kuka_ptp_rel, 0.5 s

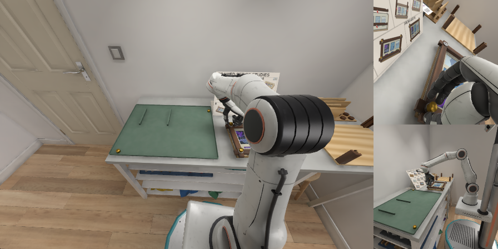R joints -11 17 96 -65 92 82, 611 -25 72, -2 0 -100, 7 -100 0, 26, tips 21 43 177, 34 90 178, 9 90 178, -14 57 94, -30 55 85. Torso joints 340. Base. Camera 22 169 609, 70 10 -71, 15 -99 0

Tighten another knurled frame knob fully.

PTP_REL {A1 6.97, A2 -13.79, A3 16.69, A4 15.81, A5 -41.13, A6 -30.52}
GRIP(26.9)
